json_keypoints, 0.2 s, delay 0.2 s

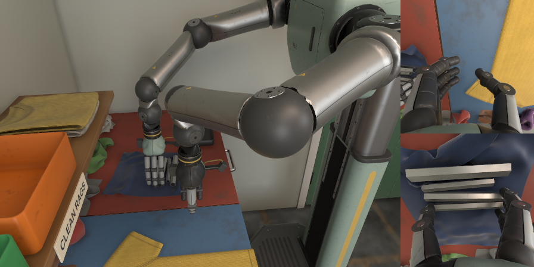R 586 -44 823, 0 3 -100, 4 100 3, 126, tips 0 -73 146, 23 68 148, 0 77 145, -23 65 149. L 470 210 907, 1 1 -100, 3 100 1, 30, tips 0 25 145, 23 -23 147, 0 -23 147, -23 -23 147. Base. Camera 477 799 1511, -5 -84 -54, -100 8 -3
{"right": {"points": [586.4, -47.4, 942.7, 583.1, -116.8, 820.6, 589.5, 29.1, 824.9], "thumb": [0.0, -73.0, 145.7], "index": [23.0, 67.6, 148.2], "middle": [0.0, 76.6, 145.3], "ring": [-23.0, 65.4, 148.7]}, "left": {"points": [469.7, 209.4, 1026.7, 470.9, 235.2, 906.9, 469.6, 185.5, 906.5], "thumb": [0.0, 24.6, 145.1], "index": [23.0, -22.7, 146.6], "middle": [0.0, -22.7, 146.5], "ring": [-23.0, -22.7, 146.6]}, "base": [0.0, 0.0, 0.000]}

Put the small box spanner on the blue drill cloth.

{"right": {"points": [586.6, -47.6, 940.0, 584.0, -108.4, 818.6, 589.9, 18.5, 821.5], "thumb": [0.0, -61.0, 148.7], "index": [23.0, 64.6, 148.4], "middle": [0.0, 68.5, 148.3], "ring": [-23.0, 60.3, 149.6]}, "left": {"points": [470.2, 209.3, 1026.3, 471.4, 235.4, 906.5, 470.1, 185.0, 906.1], "thumb": [0.0, 24.8, 145.1], "index": [23.0, -22.6, 146.5], "middle": [0.0, -23.4, 146.5], "ring": [-23.0, -23.1, 146.5]}}
